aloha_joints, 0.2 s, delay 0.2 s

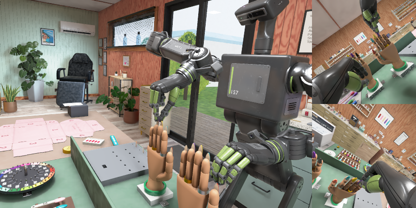R joints 109 15 -103 106 56 -85 105, 519 3 1058, 23 0 -97, 96 -16 23, 0, tips 16 42 124, 17 54 126, 6 46 63, -10 43 55, -22 42 50. L joints 37 68 -72 135 -29 -49 93, 451 177 940, 63 -19 -75, -72 21 -66, 8, tips 15 -36 124, 21 -58 125, 4 -58 125, -12 -58 122, -28 -60 109. Torso joints 426. Camera 858 461 1218, -57 -80 -21, -82 57 6
[0.640, 1.186, -1.263, 2.348, -0.512, -0.859, 1.620, 0.08, 0.015, -0.036, 0.124, 0.021, -0.058, 0.125, 0.004, -0.058, 0.125, -0.012, -0.058, 0.122, -0.028, -0.060, 0.109, 1.907, 0.263, -1.805, 1.852, 0.971, -1.484, 1.840, 0.00, 0.016, 0.042, 0.124, 0.017, 0.054, 0.126, 0.006, 0.046, 0.063, -0.010, 0.043, 0.055, -0.022, 0.042, 0.050, 0.426]

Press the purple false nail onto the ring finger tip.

[0.640, 1.186, -1.263, 2.348, -0.512, -0.859, 1.621, 0.08, 0.015, -0.035, 0.124, 0.021, -0.059, 0.125, 0.004, -0.058, 0.126, -0.012, -0.058, 0.122, -0.028, -0.060, 0.109, 1.897, 0.272, -1.806, 1.860, 0.954, -1.470, 1.849, 0.01, 0.018, 0.053, 0.120, 0.019, 0.042, 0.121, 0.006, 0.046, 0.063, -0.010, 0.042, 0.056, -0.022, 0.042, 0.050, 0.426]
